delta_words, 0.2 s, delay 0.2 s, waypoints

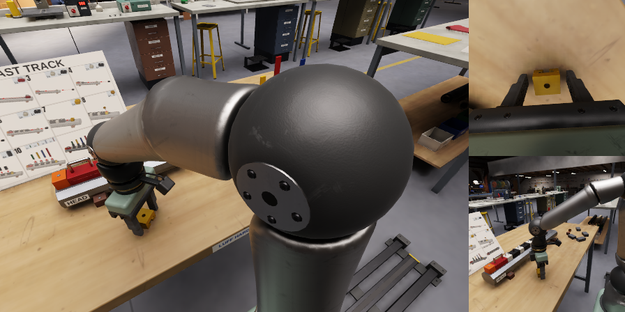R -210 465 313, 0 100 0, -23 0 -97, 60. Base. Head -30 41. Camera 1331, 0 66 76, 100 0 0

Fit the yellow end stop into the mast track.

R right 0 tipaway 0 close 32 B500500500
